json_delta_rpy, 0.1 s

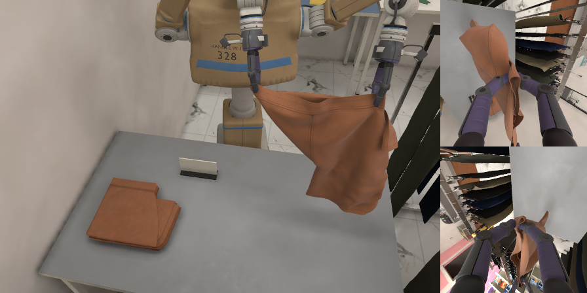R 462 17 590, 57 6 -82, -80 26 -54, 0, tips 0 -2 146, 0 11 148. L 518 327 582, 54 -17 -82, 82 -13 56, 0, tips 0 8 147, 0 -9 148. Base. Camera 1207 -50 1177, -67 -3 -74, -1 100 -4

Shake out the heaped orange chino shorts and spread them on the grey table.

{"right": {"position": {"x": -0.1, "y": 0.4, "z": -0.5}, "rotation": {"roll": -0.5, "pitch": 0.0, "yaw": 0.8}}, "left": {"position": {"x": 0.7, "y": 1.2, "z": 0.9}, "rotation": {"roll": 0.3, "pitch": -0.2, "yaw": 0.2}}}
